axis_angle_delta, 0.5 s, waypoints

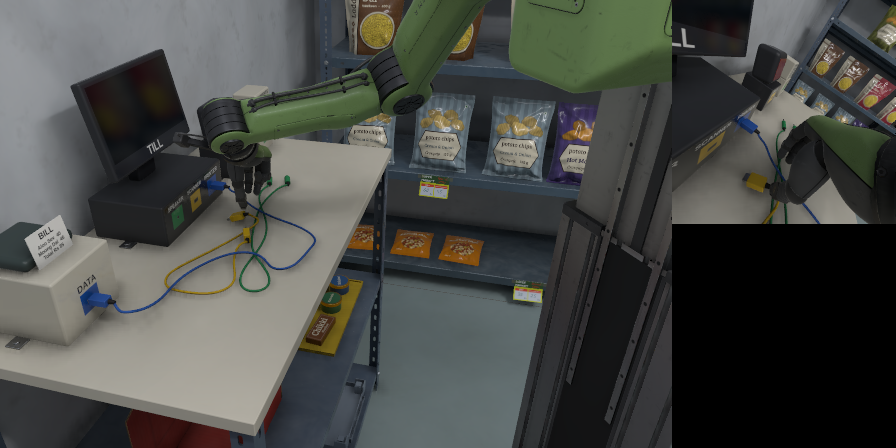R 320 -532 54, -1 -12 -99, -54 -84 10, 35, tips 15 22 124, 23 72 125, 6 72 125, -10 40 66. Base. Camera 496 444 539, -30 -82 -49, -94 34 0

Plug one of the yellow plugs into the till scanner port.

position: 1.7 0.0 -1.2; rotation: 0.67 0.74 -0.07 17.8; gripper: 2.1; thumb: 0.0 0.7 -0.1; index: 0.0 -0.4 -0.1; middle: 0.0 -0.4 -0.1; ring: 0.0 0.1 0.0
